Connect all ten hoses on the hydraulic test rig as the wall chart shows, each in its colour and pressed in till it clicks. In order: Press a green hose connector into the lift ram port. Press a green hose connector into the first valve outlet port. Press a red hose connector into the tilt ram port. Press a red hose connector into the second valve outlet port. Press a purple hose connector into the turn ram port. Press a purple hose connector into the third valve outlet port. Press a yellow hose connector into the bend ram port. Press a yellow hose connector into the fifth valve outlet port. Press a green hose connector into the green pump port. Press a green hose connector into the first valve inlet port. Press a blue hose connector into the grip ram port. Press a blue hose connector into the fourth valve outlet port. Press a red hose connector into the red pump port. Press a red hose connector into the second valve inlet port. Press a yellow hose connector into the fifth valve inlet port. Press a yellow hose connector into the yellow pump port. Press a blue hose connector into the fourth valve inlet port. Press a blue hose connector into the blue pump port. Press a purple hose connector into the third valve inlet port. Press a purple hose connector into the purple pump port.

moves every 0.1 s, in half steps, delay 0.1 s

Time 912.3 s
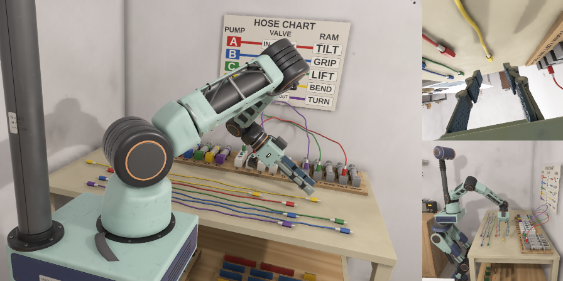C517 R579609497578558477529500596050e538517443

R503508500
R506516497500502500481e511520498
R507522496e514526498
R510526496500500500488
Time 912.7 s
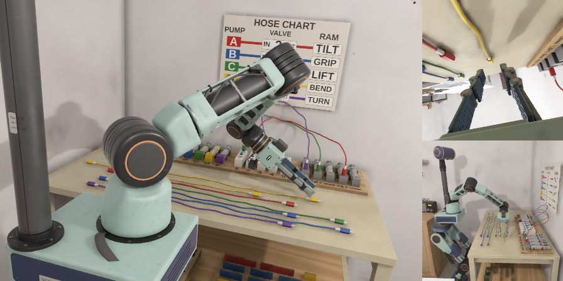C517 R580612497578558476530500596031e539519443

R507522499
R504516499
R501514499501500499500
R501514499
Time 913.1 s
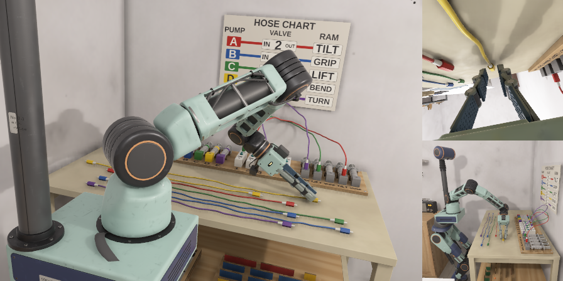C517 R582616497578558476529500596024e540523443

R500510500
hold
hold
R500504500499500501476
hold
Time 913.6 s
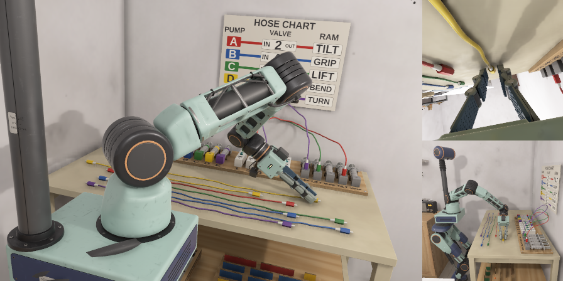C517 R582617497579557476529499596024e540524444

hold
hold
hold
hold
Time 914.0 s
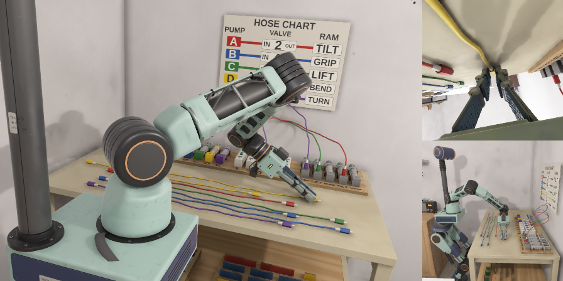C517 R582617497579557476529499596013e540524444

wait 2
R494484500507508505500
R491464502518514511500
R495440507529522514500
R498430510536528519500
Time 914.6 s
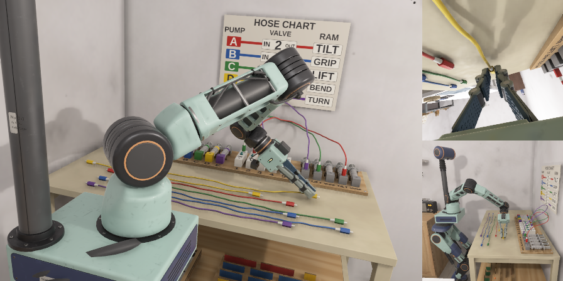C517 R581612497574563476536493593013e541522441

R505436512539532522500
R514448512540534521500
R518458514540534521500
R521460514540532521500
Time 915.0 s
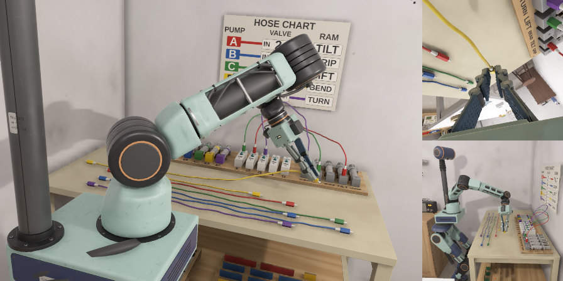C517 R582599500557580481560475576013e542514431

R525462515540530521500
R529468517540530521500
R534476520540532521500
R540484526540532521500
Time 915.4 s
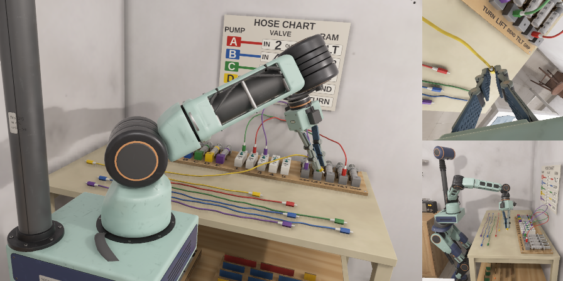C517 R588591503540592496580468550013e545514421

R545494532541532519500
R546498536543532521500
R542500538543532521500
R535502539540532521500
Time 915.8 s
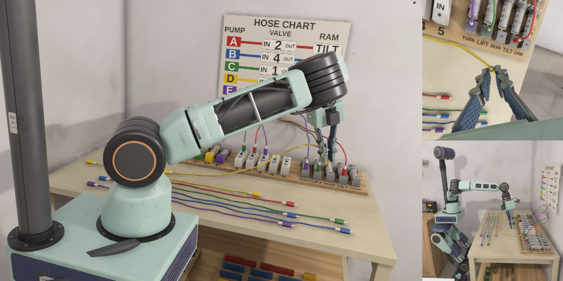C517 R597590511525595517594472519013e549520416

R532502541540532521500
R529502541541532519500
R526504535539530516500e510516478
R521510529533526516500e507514478
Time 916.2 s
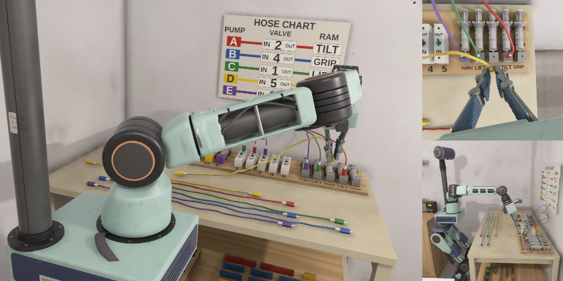C517 R604590519517590540598487489013e553528413

R516524526525518513500e506520486
R514536525518514508500e504516499
R510540520514512506500e503510503
R505538514512508505500e503504503
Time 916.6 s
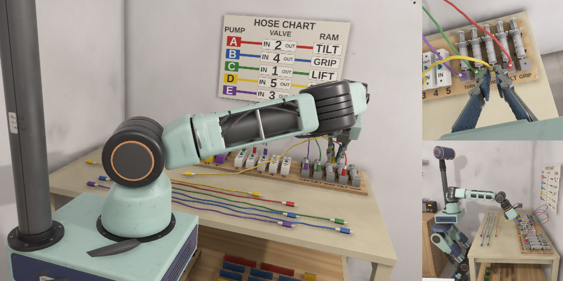C517 R608596525515584553597499474013e554532411

R501524507e501504499
R500508503503502500500
R500500500
hold
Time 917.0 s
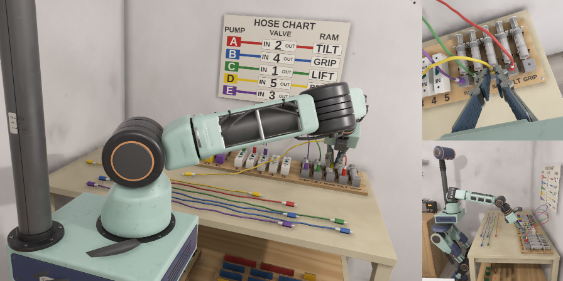C517 R608600527516581556596502471013e554533411

hold
hold
hold
hold
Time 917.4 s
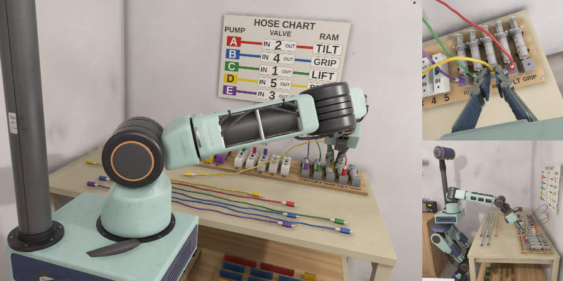C517 R608600527516582556596502471013e554533411

hold
R499506499
R499512499
R500514500
R500510500
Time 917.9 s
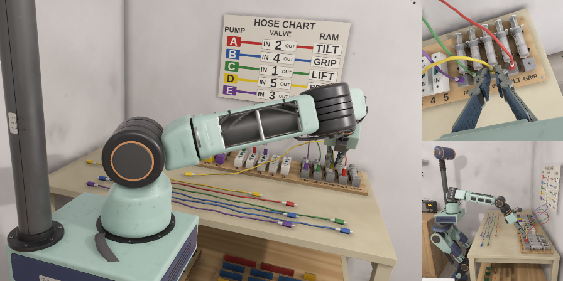C517 R608601526516582556596502471013e555533411

R500510500
R499512499e500494506
R499516499e498494504
R499520499e498496507
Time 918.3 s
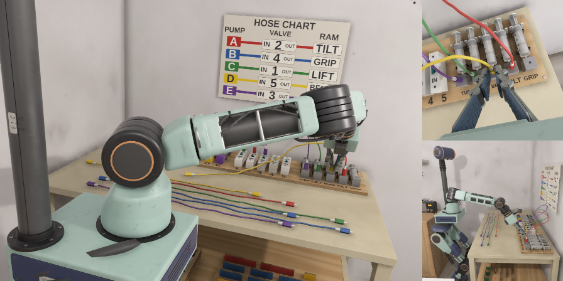C517 R608603526516581556596502471013e555533411

R500526497
R499528499
R499526499
hold
